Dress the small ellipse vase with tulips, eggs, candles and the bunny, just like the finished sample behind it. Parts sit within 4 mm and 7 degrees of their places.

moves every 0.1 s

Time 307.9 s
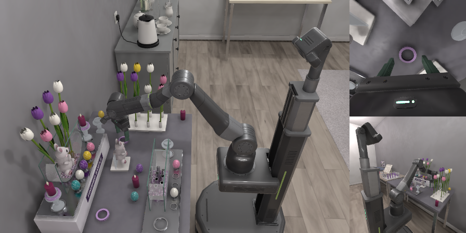C540 R425768535501600500435501576076e506670511

hold
hold
hold
R501499499
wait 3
R501504499
R501509499500500500497
R500515499
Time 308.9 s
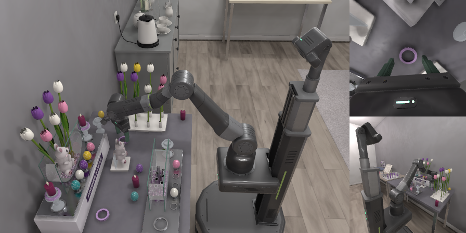C540 R425770534501600500435501576076e505671511

R500518500501500501500
R501515500501500501496
R502509500
R501504500
hold
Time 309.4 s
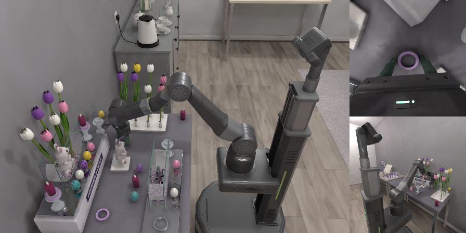C540 R425777534500600500435500576069e503673511

hold
R500499500500500500483
hold
hold
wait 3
R501492500500500500497
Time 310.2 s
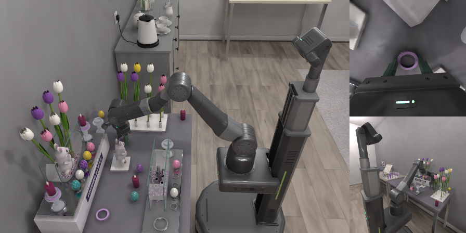C540 R425777534500600500435500576055e503673511

R503482499500500500497
R509468495500499501497
R516457491500497501497
R526451485500496500497
R535451481499496500497
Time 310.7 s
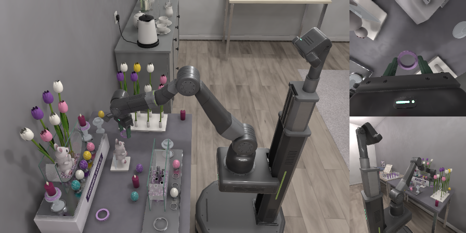C540 R430762532499600500432499574055e514662508

R542454478500496500497
R546458478500496500497
R549464477500494499497
R553470476501493498497
R557478475501493498497
